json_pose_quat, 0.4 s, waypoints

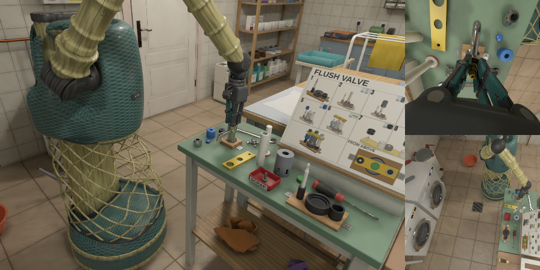R 617 69 118, 0 0 -100, -86 51 0, 15. Camera 880 -894 587, -33 81 -48, 92 40 3
{"arm": {"position": [0.617, 0.069, 0.118], "rotation": [0.000, 0.495, -0.869, -0.002], "gripper": 0.015}}

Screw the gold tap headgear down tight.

{"arm": {"rotation": [0.000, 0.496, -0.868, -0.001], "gripper": 0.040}}
